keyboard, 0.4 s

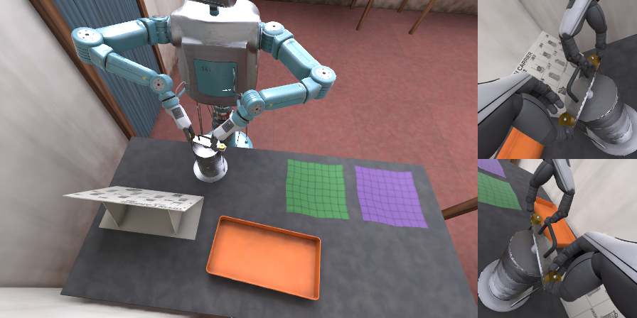R -194 734 557, 10 99 -3, 46 -7 -88, 17, tips 11 30 124, 21 60 125, 4 63 125. L -58 722 504, -10 99 3, 82 7 57, 33, tips 15 -23 124, 21 -71 126, 4 -71 125. Base. Camera 965, 1 86 51, 100 -2 0

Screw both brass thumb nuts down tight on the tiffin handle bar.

R> a1 s1 i4 e36 l1 x15 thumb 2 -8 4 index 1 7 3 middle 0 1 1
